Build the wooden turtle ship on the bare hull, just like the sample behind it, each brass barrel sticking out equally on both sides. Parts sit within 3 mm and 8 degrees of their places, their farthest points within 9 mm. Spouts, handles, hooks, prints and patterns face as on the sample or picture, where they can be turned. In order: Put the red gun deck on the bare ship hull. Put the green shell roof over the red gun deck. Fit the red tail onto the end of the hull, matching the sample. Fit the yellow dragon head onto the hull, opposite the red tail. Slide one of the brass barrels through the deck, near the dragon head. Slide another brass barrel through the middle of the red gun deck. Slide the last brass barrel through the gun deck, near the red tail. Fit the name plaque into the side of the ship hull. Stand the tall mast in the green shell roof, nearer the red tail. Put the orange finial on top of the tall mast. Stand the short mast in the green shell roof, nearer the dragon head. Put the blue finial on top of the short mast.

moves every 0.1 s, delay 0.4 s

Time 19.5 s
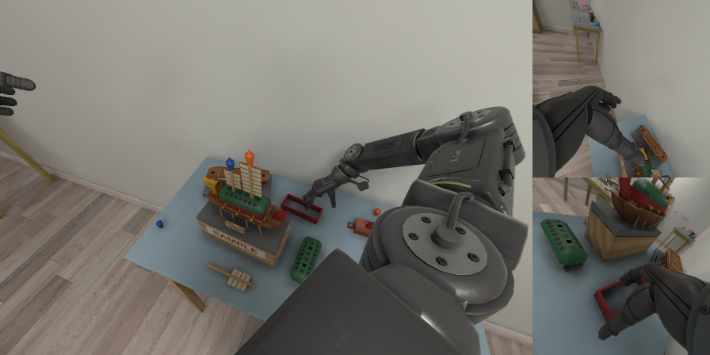C547 R545654359501598479400500496080t512493604i520586605m506586605r492534555l482533550e588559324 L420533317553558561584467458081t513510603i518411604m503410605r489410602l476412586e387525214 E458547

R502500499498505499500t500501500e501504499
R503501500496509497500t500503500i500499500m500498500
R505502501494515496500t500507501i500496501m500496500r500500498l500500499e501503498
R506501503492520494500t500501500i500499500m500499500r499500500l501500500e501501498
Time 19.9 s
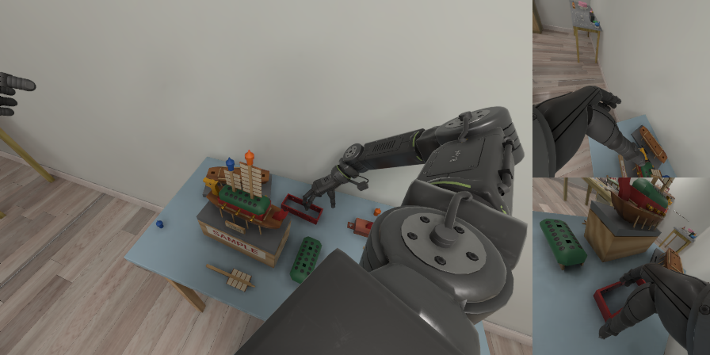C547 R544654359501598479400500496077t513495605i520584605m506584605r492534555l482533550e588559324 L420533317553558561584467458081t513510603i518411604m503410605r489410602l476412586e387525214 E458547

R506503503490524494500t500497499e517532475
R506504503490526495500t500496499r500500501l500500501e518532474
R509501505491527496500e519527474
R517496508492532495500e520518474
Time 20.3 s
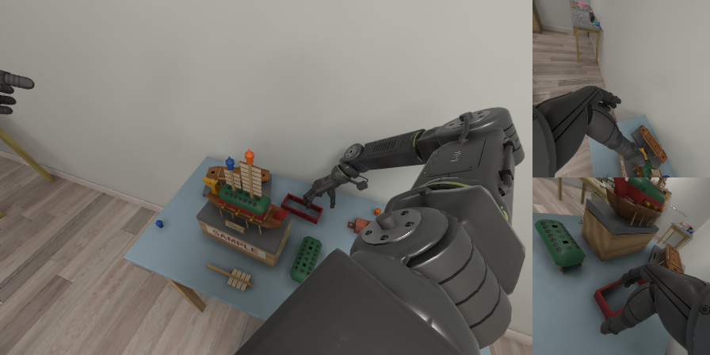C547 R545654359501597476400502502069t513500605i520581606m506581605r492534555l482533549e588560324 L420532317553558561584467458081t513510603i518411604m503410605r489410602l476412586e387525214 E458547

R517494508493531496500e516509479
R507494506494527499500e511506484
R501494505494525501500e509507486
R498493504494524502500e510511482
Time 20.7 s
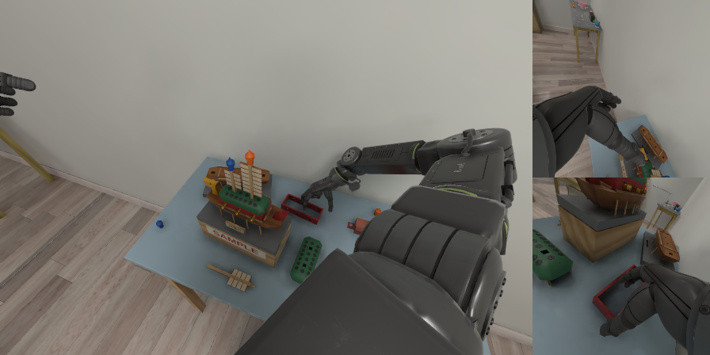C547 R543656359500594466402507520073t513496604i520582605m506582605r492534555l482533550e591566321 L420533317553558561584467458081t513510603i518411604m503410605r489410602l476412586e387525214 E458547

R497491503494524503500e510513481
R496488502495524503500e511513478
R495486502495524502500e511511476
R493484501496524502500e511510475
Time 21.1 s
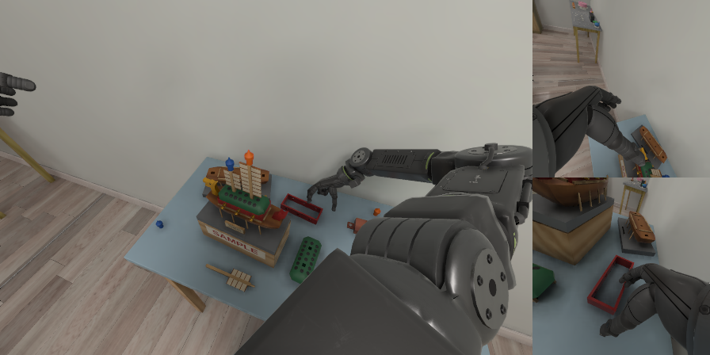C547 R546655362488591459417513554073t513496604i520582605m506582605r492534555l482533550e595569314 L420533317553558561584467458081t513510603i518411604m503410605r489410602l476412586e387525215 E458547

R492482500497524501500e510509476
R491480498498525500500e510507476
R491480497499525499500e509507476
R492481495500525498500e509508473
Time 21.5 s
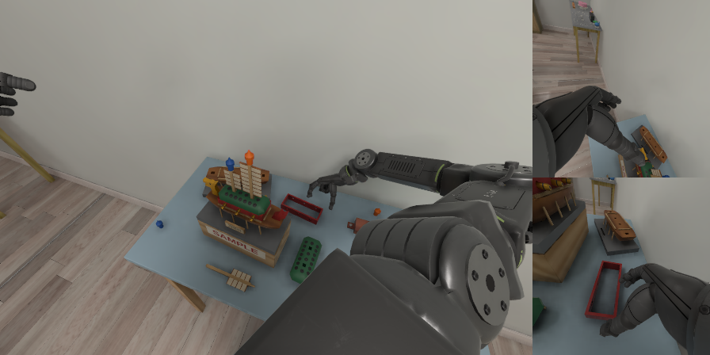C547 R544651363475588459434515573073t513496604i520582605m506582605r492534555l482533550e599573307 L420533317553558561584467458081t513510603i518411604m503410605r489410602l476412586e387525214 E458547

R492483494501524497500e506513473
R493486493503524496500e502522471
R493488493504524496500e497532468
R495492493505525496500e491543465
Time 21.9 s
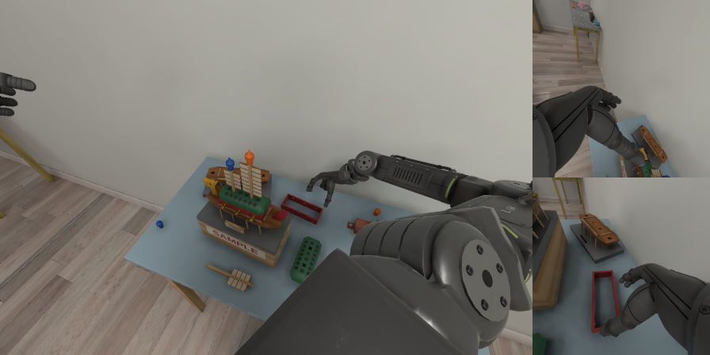C547 R541645363464587465457517588073t513496604i520582605m506582605r492534555l482533550e602576299 L420533317553558561584467458081t513510603i518411604m503410605r489410602l476412586e387525215 E458547

R496495494506525496500e486545467
R497499494506525496500e484541470
R498501495507524497500
R499504494507524498500
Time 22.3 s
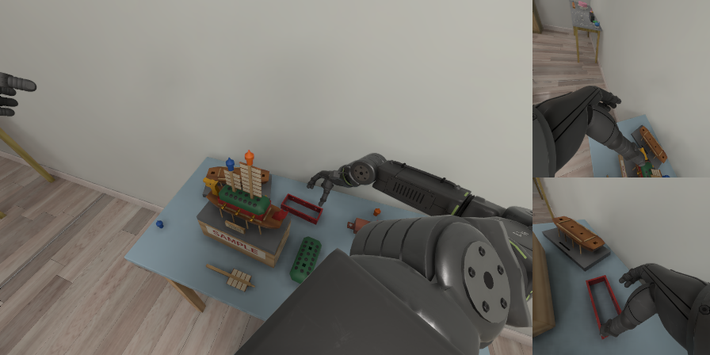C547 R539641362461589476479517596073t513496604i520582605m506582605r492534555l482533550e603582290 L420533317553558561584467458081t513510603i518411604m503410605r489410602l476412586e387525215 E458547

R499506495507524499500
R499509495506524500500
R500511496506524501500
R499515496505522501500
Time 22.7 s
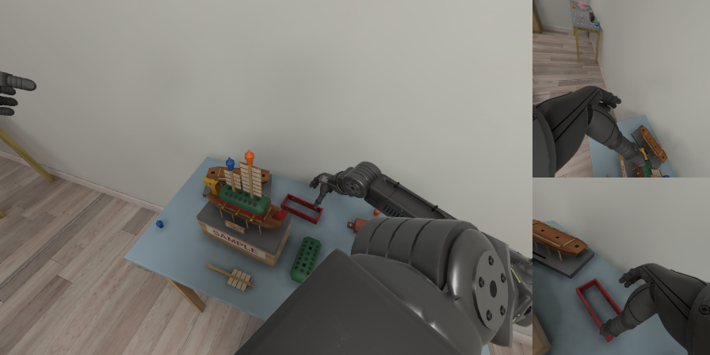C547 R538641361460592496511510599073t513496604i520582605m506582605r492534555l482533550e599595279 L420533317553558561584467458081t513510603i518411604m503410605r489410602l476412586e387525215 E458547

R498519497505519501500
R496521499
R496520501502506500500e484513495
R497515501e493506500
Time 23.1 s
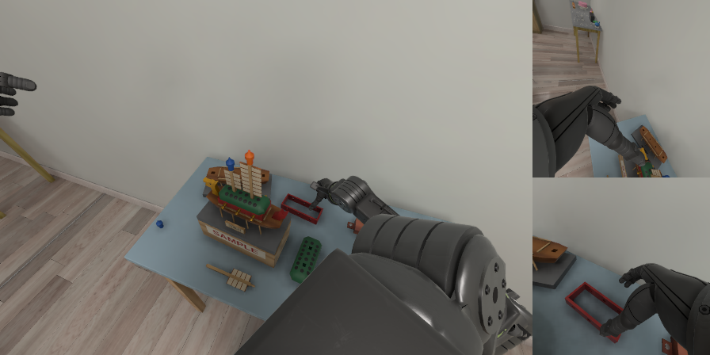C547 R538644360461591513538503593073t513496604i520582605m506582605r492534555l482533550e591607271 L420533317553558561584467458081t513510603i518411604m503410605r489410602l476412586e387525215 E458547

hold
hold
hold
hold
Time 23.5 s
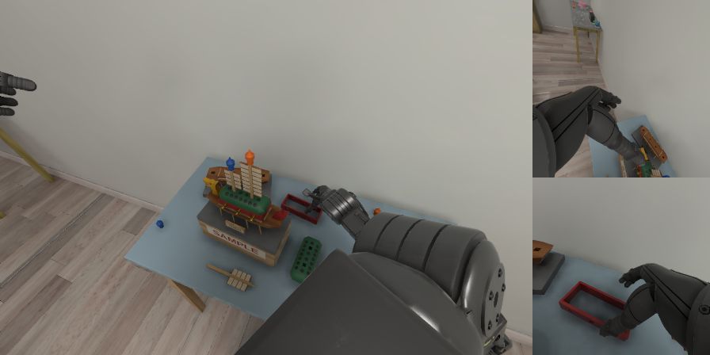C547 R537651361463591521550500587073t513496604i520582605m506582605r492534555l482533550e582614266 L420533317553558561584467458081t513510603i518411604m503410605r489410602l476412586e387525215 E458547

hold
hold
hold
R501500499
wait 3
R498506500
R496513500
R494519501
R494520501
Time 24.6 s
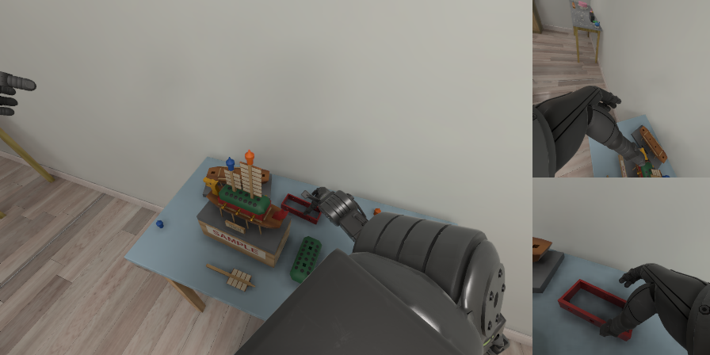C547 R537652361463591521550500587073t513496604i520582605m506582605r492534555l482533550e582615266 L420533317553558561584467458081t513510603i518411604m503410605r489410602l476412586e387525215 E458547

R495519501
R496516501
R497510500
hold
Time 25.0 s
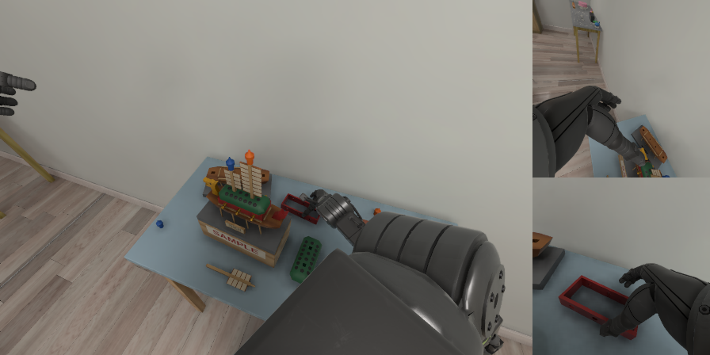C547 R536656361463591521550500587073t513496604i520582605m506582605r492534555l482533550e580616266 L420533317553558561584467458081t513510603i518411604m503410605r489410602l476412586e387525215 E458547

hold
hold
Rt500503500i500497500m500497500
Rt500505500i500495500m500495500
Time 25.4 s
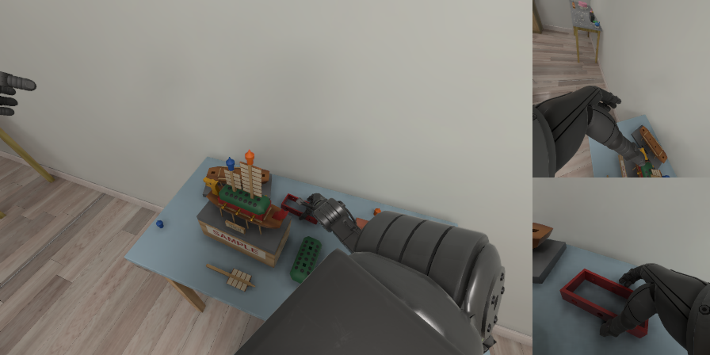C547 R534662362463591521550500587073t513496604i520582605m506582605r492534555l482533550e577618266 L420533317553558561584467458081t513510603i518411604m503410605r489410602l476412586e387525215 E458547

Rt500505500m500495500
Rt500505500i500496500m500495500
Rt500505500i500495500m500495500
Rt500505500i500495500m500495500
Rt500505500i500495500m500495500
Rt500501500i500495500m500495500
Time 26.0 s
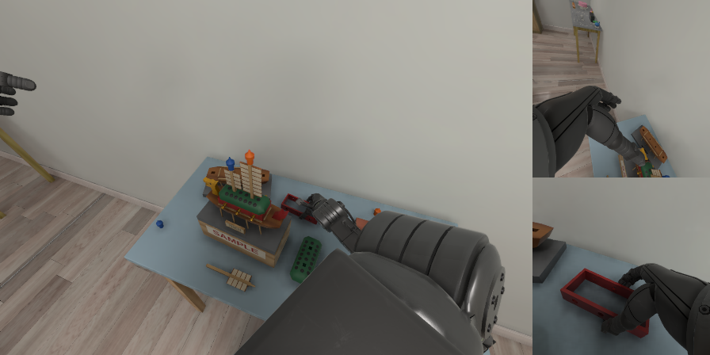C547 R534662362463591521550500587064t513501604i520578605m506578605r492534555l482533550e577618266 L420533317553558561584467458081t513510603i518411604m503410605r489410602l476412586e387525215 E458547

Rt500502500i500499500m500499500
Rt500508500i500498500m500498500r500500499l500500499
Rt500514500i500497500m500497500r500500497l501500498
Rt501514499i499495500m500495499
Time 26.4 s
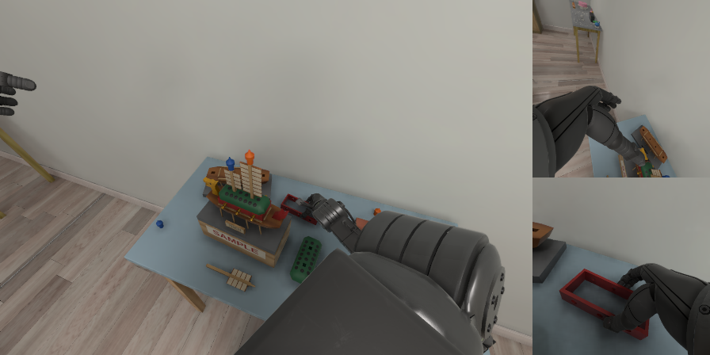C547 R534662362463591521550500587055t513505604i520572605m506572605r492534555l482533550e577618266 L420533317553558561584467458081t513510603i518411604m503410605r489410602l476412586e387525215 E458547

Rt501513499i499493500m500493499l501500498
Rr500500498l501500498
Rr500500498
Rr500500498l500500498
hold
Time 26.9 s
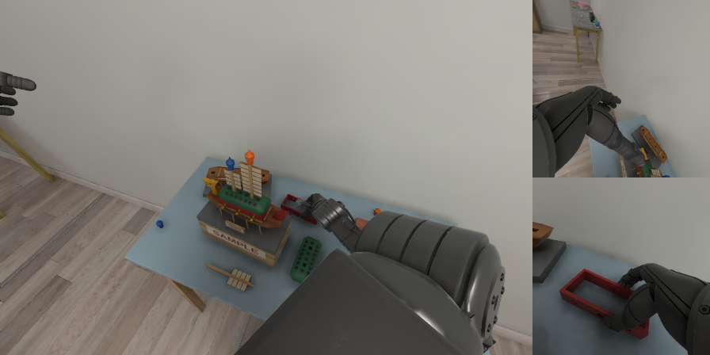C547 R534662362463591521550500587053t513507605i520573605m506572605r492534553l483533548e577618266 L420533317553558561584467458081t513510603i518411604m503410605r489410602l476412586e387525215 E458547

Rr500500498l500500498
hold
R501498499
R501494499r500501498l500501499
R500489499
R500485500
R500484500e505496504
R500483499r499501499l500501499e506496504
